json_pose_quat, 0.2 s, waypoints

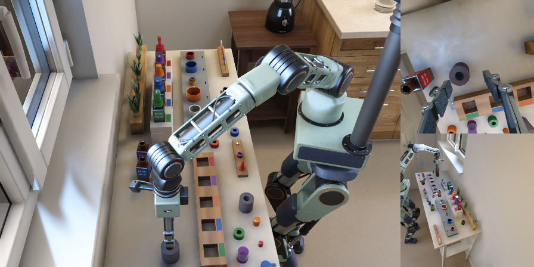R 414 511 118, 2 -1 -100, 29 -96 1, 68. Base. Camera 200 1086 1067, 16 -70 -69, -97 -22 0
{"arm": {"position": [0.414, 0.511, 0.118], "rotation": [0.005, 0.989, 0.145, 0.009], "gripper": 0.068}, "base": [0.000, 0.000, 0.000]}

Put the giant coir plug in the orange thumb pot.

{"arm": {"position": [0.411, 0.529, 0.100], "rotation": [-0.001, 0.989, 0.145, 0.002]}}
